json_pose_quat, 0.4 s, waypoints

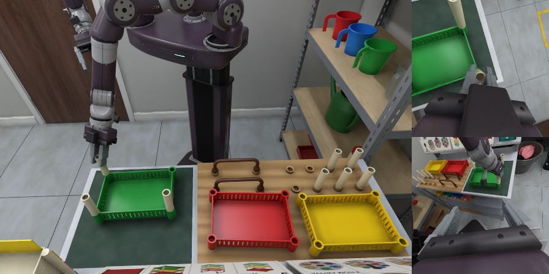R 278 -205 325, 41 70 -58, 82 -56 -9, 94. L 529 -24 135, 49 5 -87, 10 -99 1, 23. Base. Camera 813 590 803, -59 -38 -71, -52 86 -3
{"right": {"position": [0.278, -0.205, 0.325], "rotation": [0.249, -0.797, -0.396, -0.382], "gripper": 0.094}, "left": {"position": [0.529, -0.024, 0.135], "rotation": [0.011, -0.966, -0.050, -0.255], "gripper": 0.023}, "base": [0.000, 0.000, 0.000]}

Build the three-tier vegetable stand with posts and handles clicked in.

{"right": {"position": [0.282, -0.206, 0.324], "rotation": [0.248, -0.798, -0.396, -0.381]}, "left": {"position": [0.529, -0.023, 0.134], "rotation": [0.009, -0.967, -0.051, -0.249], "gripper": 0.051}}
